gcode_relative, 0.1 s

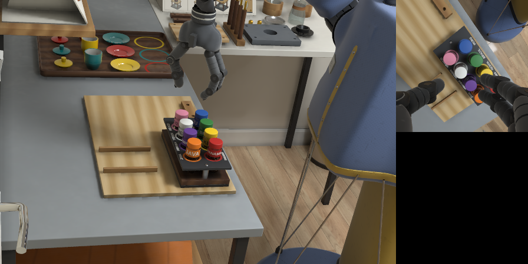R 573 171 225, 0 0 -100, -87 49 0, 59, tips 0 -42 176, 15 40 178, -15 40 178. Base. Camera 727 1701 960, -10 -86 -49, -99 4 13

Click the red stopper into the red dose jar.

M2
